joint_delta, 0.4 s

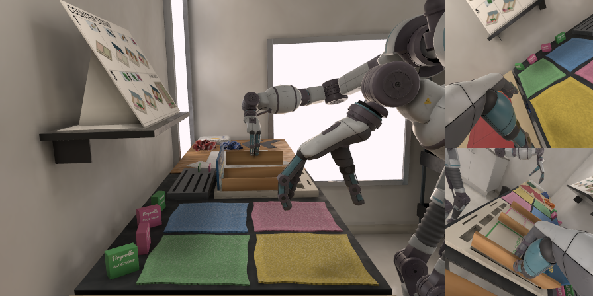R joints 62 59 -51 83 105 -76 -78, 663 -397 111, 2 0 -100, 1 100 0, 3, tips 21 47 153, 29 70 154, 6 70 155. L joints 11 46 24 116 50 -83 3, 553 549 196, -1 1 -100, -100 0 1, 119, tips 21 14 152, 30 -130 154, 6 -130 154. Torso joints 527. Base. Camera 702 1246 434, 7 -98 -18, -100 -6 -4

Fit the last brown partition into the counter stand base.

R498499500501498502500497t503527490i500481492m501490496
